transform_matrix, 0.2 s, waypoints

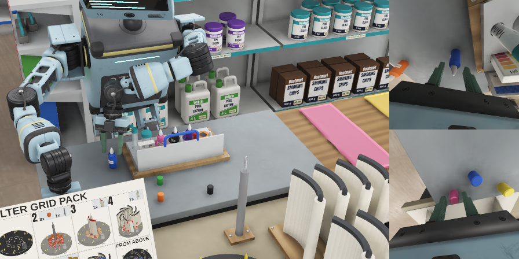R 694 -369 26, 20 1 -98, -1 100 1, 37. L 433 -170 74, 27 -15 -95, 50 87 0, 45. Base. Camera 1914 -425 1142, -78 30 -55, 34 94 2
right matrix: -0.980 -0.009 0.200 0.694 -0.007 1.000 0.008 -0.369 -0.200 0.007 -0.980 0.026; gripper: 0.037
left matrix: -0.824 0.498 0.269 0.433 0.474 0.867 -0.153 -0.170 -0.310 0.001 -0.951 0.074; gripper: 0.045
base: 0.000 0.000 0.000

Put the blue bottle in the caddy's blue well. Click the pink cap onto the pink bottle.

right matrix: -0.980 -0.010 0.201 0.694 -0.008 1.000 0.009 -0.369 -0.201 0.007 -0.980 0.018; gripper: 0.031
left matrix: -0.824 0.498 0.271 0.434 0.474 0.867 -0.154 -0.170 -0.311 0.002 -0.950 0.054; gripper: 0.039
